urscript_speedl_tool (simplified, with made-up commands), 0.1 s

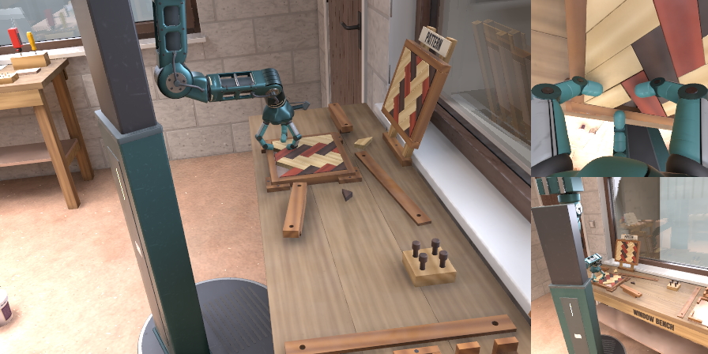R -13 654 1370, 1 100 -1, -23 0 -97, 50, tips 0 -35 138, 28 16 137, -28 16 137. Base. Camera 1479, -5 48 88, 100 10 0

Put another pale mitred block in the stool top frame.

speedl(in_tool([0.001, -0.009, -0.036, 0.00, 0.00, 0.00]), a=5)
rq_move(167)
set_thumb([0.000, 0.000, 0.000])
set_index([0.000, 0.000, 0.000])
set_middle([0.000, 0.000, 0.000])
set_base([0.000, 0.000, 0.00])
